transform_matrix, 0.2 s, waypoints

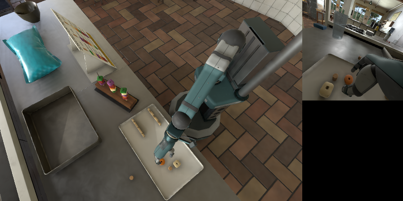R 513 431 56, -10 33 -94, 96 28 0, 31, tips 16 15 124, 15 78 126, 6 44 74. Camera 583 477 810, -9 -43 -90, -97 23 -1
matrix: -0.265 0.959 -0.096 0.513 0.902 0.282 0.327 0.431 0.341 0.000 -0.940 0.056; gripper: 0.031; thumb: 0.016 0.015 0.124; index: 0.015 0.078 0.126; middle: 0.006 0.044 0.074

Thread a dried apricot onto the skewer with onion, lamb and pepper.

matrix: -0.255 0.963 -0.092 0.522 0.904 0.271 0.331 0.433 0.344 0.001 -0.939 0.042; gripper: 0.022; thumb: 0.016 0.020 0.124; index: 0.015 0.073 0.125
